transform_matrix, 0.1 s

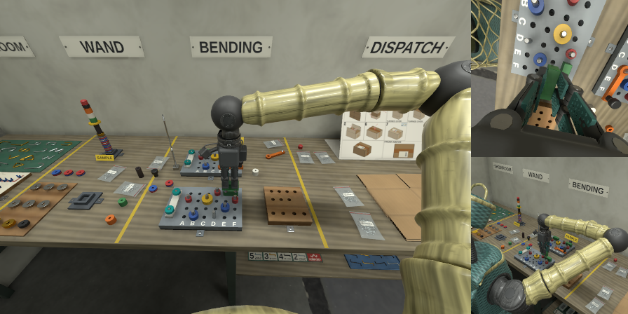R 552 -59 915, 0 0 -100, 98 -18 0, 19. Base. Head -9 37. Camera 136 -14 1324, 79 -12 -60, -15 -99 0
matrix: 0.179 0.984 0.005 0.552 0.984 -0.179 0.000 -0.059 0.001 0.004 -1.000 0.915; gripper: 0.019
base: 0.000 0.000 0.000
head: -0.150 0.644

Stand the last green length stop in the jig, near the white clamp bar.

matrix: 0.179 0.984 0.011 0.576 0.984 -0.179 0.006 -0.008 0.008 0.010 -1.000 0.917; gripper: 0.000
